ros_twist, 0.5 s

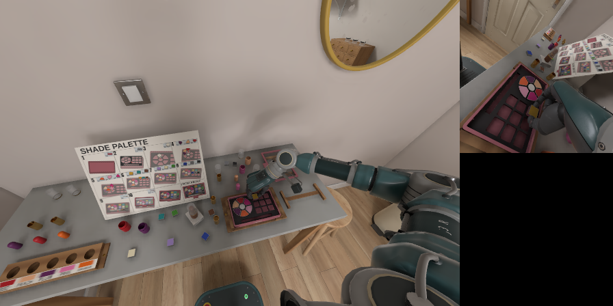R 418 -193 38, 1 1 -100, -1 100 1, 10, tips 15 29 124, 15 63 125, 6 44 71, -10 40 63, -21 39 57. Base. Camera 131 -22 629, 68 -15 -72, -22 -98 0

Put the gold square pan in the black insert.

twist: {linear: {x: 0.000, y: 0.001, z: -0.008}, angular: {x: 0.00, y: 0.00, z: 0.00}}
gripper: {position: 0.006}
thumb: {thumb_x: 0.000, thumb_y: 0.000, thumb_z: 0.000}
index: {index_x: 0.000, index_y: 0.000, index_z: 0.000}
middle: {middle_x: 0.000, middle_y: 0.000, middle_z: 0.000}
ring: {ring_x: 0.000, ring_y: 0.000, ring_z: 0.000}
little: {little_x: 0.000, little_y: 0.000, little_z: 0.000}
cmd_vel: {linear: {x: 0.000, y: 0.000}, angular: {z: 0.000}}
